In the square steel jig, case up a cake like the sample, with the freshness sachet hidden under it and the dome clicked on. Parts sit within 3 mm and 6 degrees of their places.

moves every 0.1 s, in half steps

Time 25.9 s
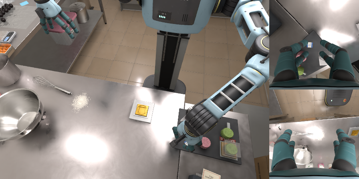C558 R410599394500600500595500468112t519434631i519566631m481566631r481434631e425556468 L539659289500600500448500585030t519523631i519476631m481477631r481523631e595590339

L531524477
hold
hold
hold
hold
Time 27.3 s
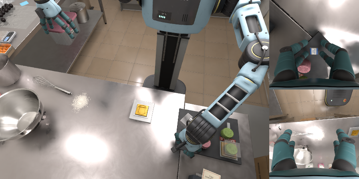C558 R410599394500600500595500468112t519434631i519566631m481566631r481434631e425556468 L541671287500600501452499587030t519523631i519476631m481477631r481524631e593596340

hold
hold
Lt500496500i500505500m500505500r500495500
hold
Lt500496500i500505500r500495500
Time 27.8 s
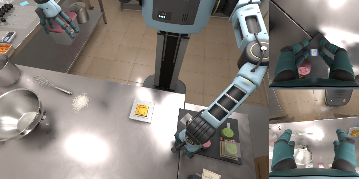C558 R410599394500600500595500468112t519434631i519566631m481566631r481434631e425556468 L541673287500600500452500587025t519520631i519479631m481478631r481521631e593597340

Lt500496500i500505500m500506500r500495500
Lt500496500i500505500r500495500
Lt500496501i500505500m500506500r500495500
L500500503t500496500i500505500m500507499r500495500
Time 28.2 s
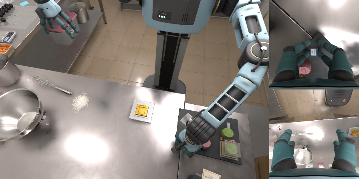C558 R410599394500600500595500468112t519434631i519566631m481566631r481434631e425556468 L541672287500600500452500587016t519516631i519484631m481480632r481516631e593597340

Lt500495500i500505500m500502499r500500499
Lt500494500i500505500r500501500
Lt500495500i500505500
Lt500495500i500505500
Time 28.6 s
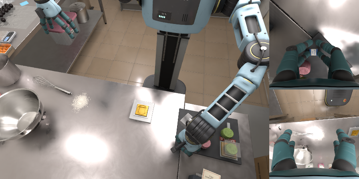C558 R410599394500600500595500468112t519434631i519566631m481566631r481434631e425556468 L541672287500600500452500587003t519510631i519490631m481482631r481515631e592597340

Lt500495500i500505500
Lt500498499i500503498m500504499r500496499
Lt500496497i500507496m500509497r500491497
Lt500499498i500504497m500505498r500495498
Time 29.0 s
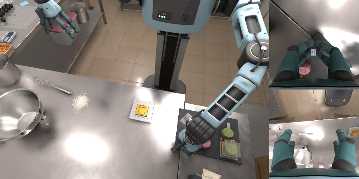C558 R410599394500600500595500468112t519434631i519566631m481566631r481434631e425556468 L541672287500600500452500587000t519506630i519494630m481485630r481512630e592597340

Lt500498499i500504498m500505499r500495499
Li500504499
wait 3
Lt500497499
hold
hold
L500484503
L496468507499498501500
L476448524499486501500r500498499e503464494
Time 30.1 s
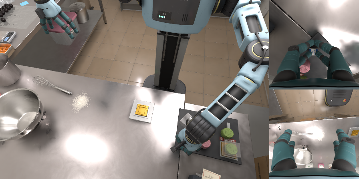C558 R410599394500600500595500468112t519434631i519566631m481566631r481434631e425556468 L540670287500600500451500587000t519507630i519494631m481486630r481511630e593596340

L453440544499474501500e498462496
L428444562500464500500
L415456574500458500500t500498499i500503498
L409470577503454500500
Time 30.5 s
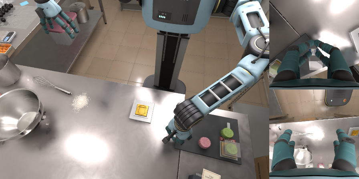C558 R410599394500600500595500468112t519434631i519566631m481566631r481434631e425556468 L529661297500600499435501576000t519507630i519494631m481486630r481511630e592590339

L407480577501452501500
L408488579501452501500
L408492579500452500500
L407498580500454500500
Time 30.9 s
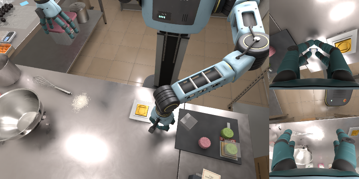C558 R410599394500600500595500468112t519434631i519566631m481566631r481434631e425556468 L513659309500600499417500556000t519507630i519494630m481486630r481511630e583589340

L408504579501454501500
L409514577501454501500
L413522573501456501500
L432532558500466503500
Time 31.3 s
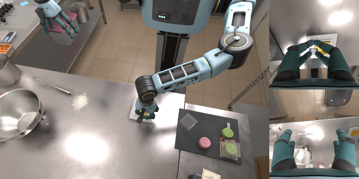C558 R410599394500600500595500468112t519434631i519566631m481566631r481434631e425556468 L498662321500600500406500533000t519507630i519494630m481486630r481511630e572591343

L456536541499476501500
L480528522
L493516510
hold
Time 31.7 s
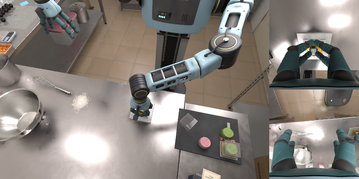C558 R410599394500600500595500468112t519434631i519566631m481566631r481434631e425556468 L494666325500600500403500525000t519507630i519494630m481486630r481511630e566593346

hold
hold
hold
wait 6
L488498492
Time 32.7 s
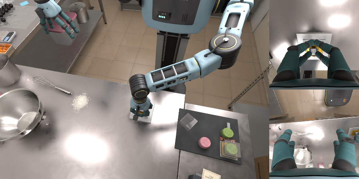C558 R410599394500600500595500468112t519434631i519566631m481566631r481434631e425556468 L494666325500600500403500526000t519507630i519494630m481486630r481511630e566593346

L472496483
L460496475
L462496477500500500500
L474498484
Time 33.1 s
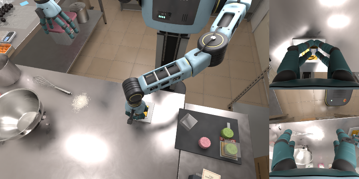C558 R410599394500600500595500468112t519434631i519566631m481566631r481434631e425556468 L488666321500600500403500526000t519507630i519494630m481486630r481511630e558595350

hold
hold
hold
hold
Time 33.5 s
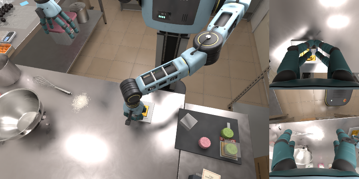C558 R410599394500600500595500468112t519434631i519566631m481566631r481434631e425556468 L486666320500600500403500526000t519507630i519494630m481486630r481511630e555596353

hold
hold
hold
hold
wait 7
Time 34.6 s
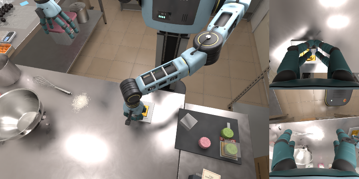C558 R410599394500600500595500468112t519434631i519566631m481566631r481434631e425556468 L486666320500600500403500526000t519507630i519494630m481486630r481511630e555595353

L501506499500502500500
L498512496500504500500
L498518496
L500518500t500499499
